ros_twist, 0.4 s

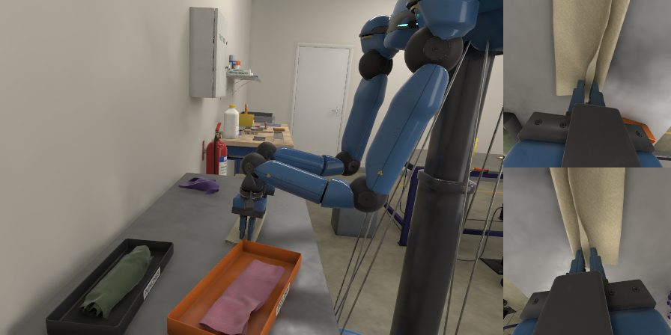R 457 -111 25, 6 0 -100, 100 -7 6, 14. L 484 99 25, 5 -1 -100, -99 14 -5, 14. Base. Camera 418 998 469, 7 -97 -24, -100 -8 5

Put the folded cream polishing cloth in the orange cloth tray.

right_twist: {linear: {x: -0.048, y: 0.002, z: 0.002}, angular: {x: 0.02, y: 0.24, z: 0.00}}
right_gripper: {position: 0.014}
left_twist: {linear: {x: -0.047, y: 0.006, z: 0.004}, angular: {x: 0.04, y: 0.23, z: 0.00}}
left_gripper: {position: 0.014}
cmd_vel: {linear: {x: 0.000, y: 0.000}, angular: {z: 0.000}}
